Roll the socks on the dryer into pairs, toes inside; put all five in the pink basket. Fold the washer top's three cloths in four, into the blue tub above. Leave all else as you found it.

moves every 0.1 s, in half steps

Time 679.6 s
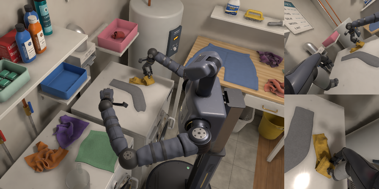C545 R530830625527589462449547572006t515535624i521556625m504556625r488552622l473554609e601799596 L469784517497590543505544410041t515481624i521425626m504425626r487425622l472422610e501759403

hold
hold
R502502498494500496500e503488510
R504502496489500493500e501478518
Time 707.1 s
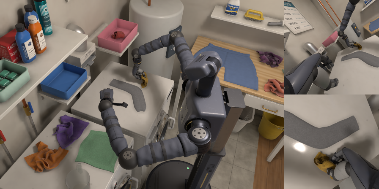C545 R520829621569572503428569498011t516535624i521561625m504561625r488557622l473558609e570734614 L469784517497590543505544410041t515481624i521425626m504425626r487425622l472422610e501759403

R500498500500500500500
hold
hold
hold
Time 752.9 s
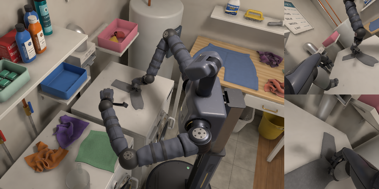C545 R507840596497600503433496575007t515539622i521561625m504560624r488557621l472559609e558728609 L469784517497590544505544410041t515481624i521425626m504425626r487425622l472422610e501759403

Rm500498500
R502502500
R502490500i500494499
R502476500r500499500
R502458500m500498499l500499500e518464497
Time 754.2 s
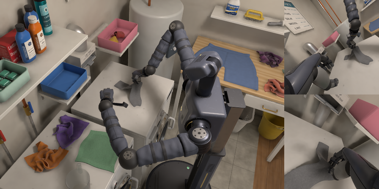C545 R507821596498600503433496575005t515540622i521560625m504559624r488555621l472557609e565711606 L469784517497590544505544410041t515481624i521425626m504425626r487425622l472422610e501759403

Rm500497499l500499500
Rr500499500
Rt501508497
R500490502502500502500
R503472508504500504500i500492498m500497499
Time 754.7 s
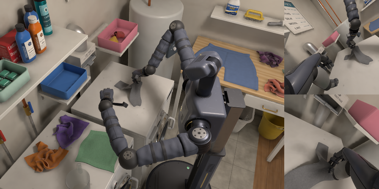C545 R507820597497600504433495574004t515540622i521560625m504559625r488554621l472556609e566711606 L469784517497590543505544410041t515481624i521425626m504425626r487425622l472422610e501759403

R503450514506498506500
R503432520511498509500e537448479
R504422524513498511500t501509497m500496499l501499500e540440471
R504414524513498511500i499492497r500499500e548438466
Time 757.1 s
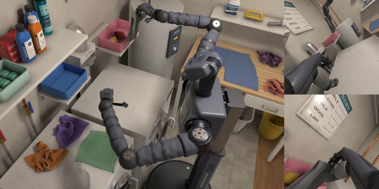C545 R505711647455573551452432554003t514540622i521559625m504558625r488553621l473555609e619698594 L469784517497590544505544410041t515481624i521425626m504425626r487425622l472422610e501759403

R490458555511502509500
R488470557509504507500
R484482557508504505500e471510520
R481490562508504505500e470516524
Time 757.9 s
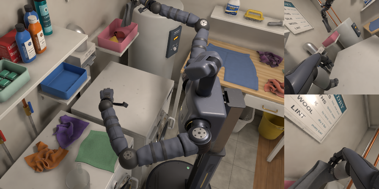C545 R495704676451563561460422549003t514540622i521559625m504558625r488553622l473555609e604705605 L469784518497590543505544410041t515481624i521425626m504425626r487425622l472422610e501759403

R463496573506504506500
R465496569506504506500e433512515
R469498564506504504500
R470496556504502504500
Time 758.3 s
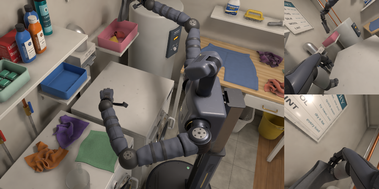C545 R487704692451559564464419547003t514540622i521559625m504558625r488554622l473555609e589707608 L469784517497590543505544410041t515481624i521425626m504425626r487425622l472422610e501759403

R473498548504502504500
R479496536504502504500
R488496521
R495496508
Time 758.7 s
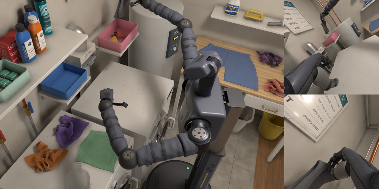C545 R483704699451557566465418546003t514540622i521559625m504558625r488554622l473555609e578708607 L469784518497590543505544410041t515481624i521425626m504425626r487425622l472422610e501759403

hold
hold
hold
hold
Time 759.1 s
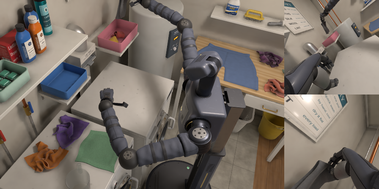C545 R483704699451557566466418546003t514540622i521559625m504558625r488554622l473555609e577708607 L469784517497590544505544410041t515481624i521425626m504425626r487425622l472422610e501759403

hold
hold
hold
hold
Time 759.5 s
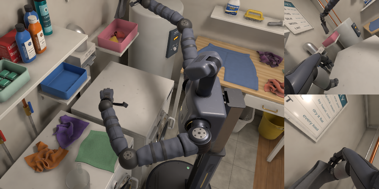C545 R483704699451557566466418546003t514540622i521559625m504558625r488554622l473555609e577708607 L469784517497590544505544410041t515481624i521425626m504425626r487425622l472422610e501759403

hold
hold
hold
hold
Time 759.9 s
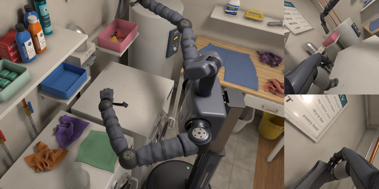C545 R483704699451557566466418546003t514540622i521559625m504558625r488554622l473555609e577708607 L469784518497590543505544410041t515481624i521425626m504425626r487425622l472422610e501759403

hold
hold
hold
hold
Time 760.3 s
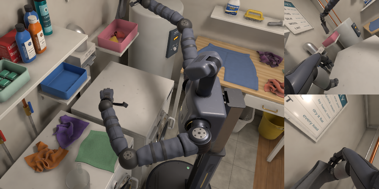C545 R483704699451557566466418546003t514540622i521559625m504558625r488554622l473555609e578708607 L469784517497590543505544410041t515481624i521425626m504425626r487425622l472422610e501759403

hold
hold
hold
hold
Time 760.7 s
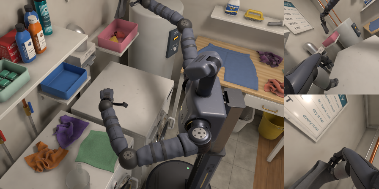C545 R483704699451557566466418546003t514540622i521559625m504558625r488554622l473555609e578708607 L469784517497590543505544410041t515481624i521425626m504425626r487425622l472422610e501759403

R500518504
R501538510
R501558516
R499570520498500498500
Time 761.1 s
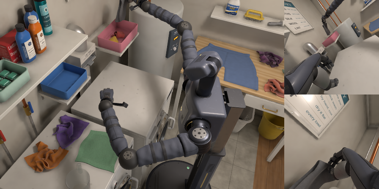C545 R483714701451558566465418546003t514540622i521559625m504558625r488554622l473555609e579714610 L469784517497590544505544410041t515481624i521425626m504425626r487425622l472422610e501759403

R499578520
R499580516498500498500
R501574512
R503566508498500498500
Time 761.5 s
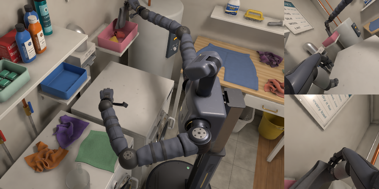C545 R483731705452559565464420547003t514540622i521559625m504558625r488554622l473555609e579725614 L469784517497590543505544410041t515481624i521425626m504425626r487425622l472422610e501759403

R504558502496500498500
R506550496494500496500
R509544491492500495500
R511540491491502493500
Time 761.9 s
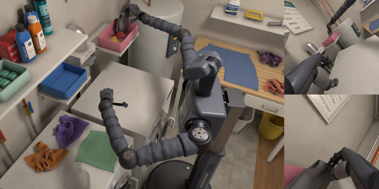C545 R485742704454564562462423552003t514540622i521559625m504558625r488554622l473555609e581730615 L469784517497590543505544410041t515481624i521425626m504425626r487425622l472422610e501759403

R513540491489502493500e512494499
R513540491487502491500e508490499
R509536491487502491500e504490498
R503536492487502491500
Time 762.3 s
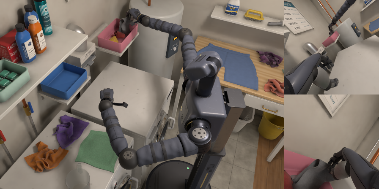C545 R487751702460572556458431559003t514540622i521558625m504558625r488554622l473555609e583729615 L469784517497590543505544410041t515481624i521425626m504425626r487425622l472422610e501759403

R500538494487502491500
R494542496485502489500
R492544499483502487500
R488540497485504489500l500499500
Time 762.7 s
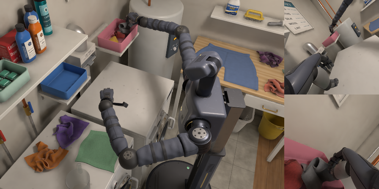C545 R486761701467582548454442567003t514540623i521558625m504558625r488553622l473555609e577723613 L469784518497590543505544410041t515481624i521425626m504425626r487425622l472422610e501759403

R490534497487504491500
R492524499489502493500
R496512500
Rt502510497
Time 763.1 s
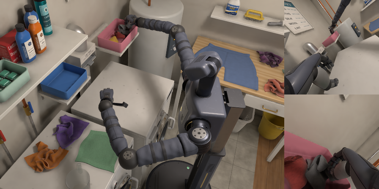C545 R485766701472585543452448571003t514540623i521558625m504558625r488553622l473554609e569721611 L469784517497590543505544410041t515481624i521425626m504425626r487425622l472422610e501759403

hold
hold
R500500498i499492498m501496499r500499500
R496506498496498498500
R490512499494494496500
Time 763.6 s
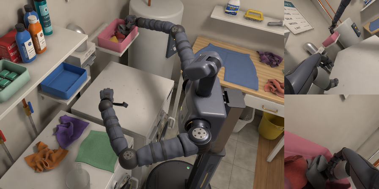C545 R484766701472586542452449571003t514540623i521558625m504557625r487553622l473554609e568721611 L469784517497590544505544410041t515481624i521425626m504425626r487425622l472422610e501759403

R484516499494492494500t503511496i500492497m500496498r500499500l500499500
R482520501491492493500r500499500
R486518501491492493500
R490514501494492496500t502511496
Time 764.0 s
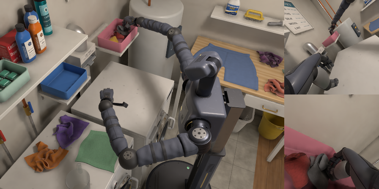C545 R481770700474590535445456571003t514539623i522557625m504557625r487552622l473554609e564727611 L469784517497590543505544410041t515481624i521425626m504425626r487425622l472422610e501759403

Rt502508497i499494498m500498499r500501500l500502500
Rt501499500i499500500m500502500r500506500l500507500
Rt501493501i499504500m500505500r500508500l500508500
R500498498502500500500t501493501i500504500m500505500r500508500l500507500
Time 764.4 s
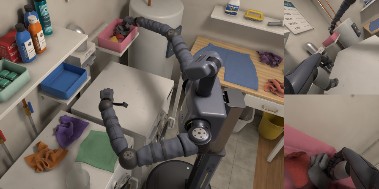C545 R480771700473590534444457571007t514537624i521559625m504559625r487557622l473559609e564729611 L469784517497590544505544410041t515481624i521425626m504425626r487425622l472422610e501759403

Rt501489501i500508500m500507500r500509500l500508500
R500496500i500504500m500503500r500505500l500505500
R500494500t501488500i500507500m500507500r500508500l500509500
R500492500t500496500i500503500m500503500r500504500l500504500
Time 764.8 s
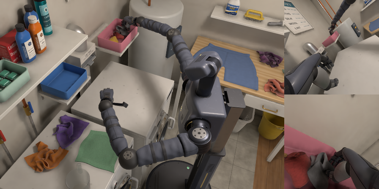C545 R480771700473590534444457570025t515526624i521566625m504565625r487566622l473567609e564728611 L469784517497590543505544410041t515481624i521425626m504425626r487425622l472422610e501759403

R502484498500500502500t500496500i500506500m500506500r500506500l500507500
R502472496m500504500r500504500
R504458494t500497500i500505500m500505500r500505500l500505500
R503450492m500504500l500503500
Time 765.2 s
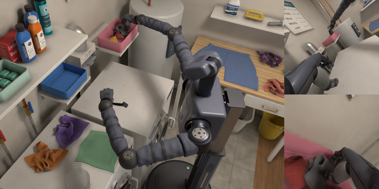C545 R481765700472590534444456570035t515522624i521572625m504571625r487572622l473574609e566726611 L469784518497590543505544410041t515481624i521425626m504425626r487425622l472422610e501759403

R505448490t500497500i500503500m500504500r500504500l500504500
R507450487i500502500
R511454481498498496500t500498500e520472497
R514458473496496494500e524468496
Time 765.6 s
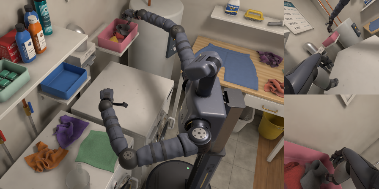C545 R482754697473590534443457570041t515519624i521575625m504575625r487576622l472578609e569721611 L469784517498590543505544410041t515481624i521425626m504425626r487425622l472422610e501759403

R514462469494496494500e526476498
R512470473494496494500
R507486483496496496500
hold
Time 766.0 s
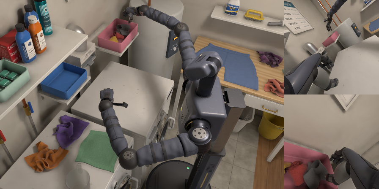C545 R485748691476592529439462570042t515518624i521575625m504575625r487576622l472578609e574717611 L469784517497590544505544410041t515481624i521425626m504425626r487425622l472422610e501759403

hold
hold
R507500481498498500500
R511502459498494500500t500499500i500501500m500501500
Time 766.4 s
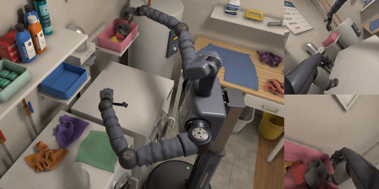C545 R485748690476593528439463570042t515518624i521575625m504575625r487576622l472578609e576717611 L469784518498590543505544410041t515481624i521425626m504425626r487425622l472422610e501759403

R518506443500490498500
R521508430498486498500r500501500l500501500
R522510418498484498500e572506503
R522512412498484496500i500501500e568492493
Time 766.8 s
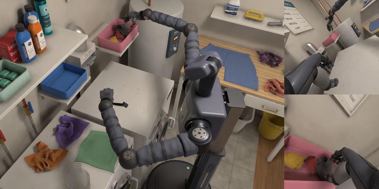C545 R489750675474593525432463564043t515518624i521576625m504576625r487577622l472579609e591718612 L469784518498590543505544410041t515481624i521425626m504425626r487425622l472422610e501759403

R523510408496484496500e561484487
R523510406496484496500t500499500e555478484
R521514406498484496500e547472480 L500500494500498500500
R517516408498484496500m500501500r500501500l500501500e539472479 L499500488500494500500t500501500i500499500m500499500r500499500l500499500
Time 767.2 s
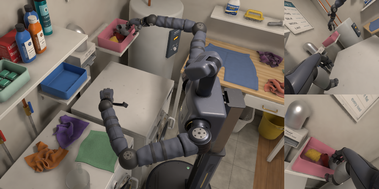C545 R494753654473594521424466555044t515517624i521577625m504576625r487577622l472579609e603713609 L469784517497590543506544410041t515481624i521425626m504425626r487425622l472422610e501759402

R513514407496484496500 L496502476498490500500
R509514405496486496500 L491504465496486498500
R503516408498486498500 L488506453496480498500t500501500
R497518408498488498500 L488508443496476498500i500499500m500499500r500499500
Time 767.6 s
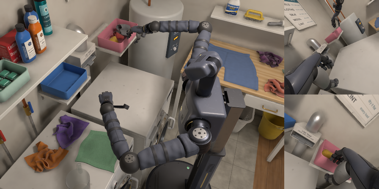C545 R496756633473595516418468547045t515517624i521577625m504577625r487578622l472580609e609709605 L467785510493591541516541410043t515482624i521424626m504424626r487424622l472422610e503756395

R493520408498488496500 L487508435496474496500
R489520409498490496500 L487510431496472494500t500501500l500499500e522468444
R487522409498490498500 L487512429494470494500e524468446
R485524411496490498500 L485510431494470494500e526484450
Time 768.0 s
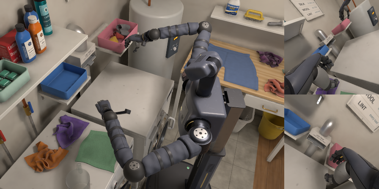C545 R494761613473595513414470541045t515517624i521577625m504577625r487578622l472580609e608710606 L464787494488593535536537415044t515483624i521423626m504423626r487423622l472421610e508750382

R485526411496490498500 L485512435494470494500
R486524417498490500500 L488512443496474494500
R490516451e479540520 L493510464498484496500
R497504484e491546517
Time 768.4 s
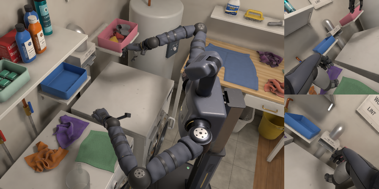C545 R492766596473596510411471536045t515517624i521577625m504577625r487578622l472580609e602716610 L461790482485594530553533422045t515483624i521423626m504423626r487423622l472421610e513750375

Re499548516
Re497546514
R500502498e493544513 L500498500i500499500r500499500l500499500
R494510468498496498500e475548514 L497504482498492498500
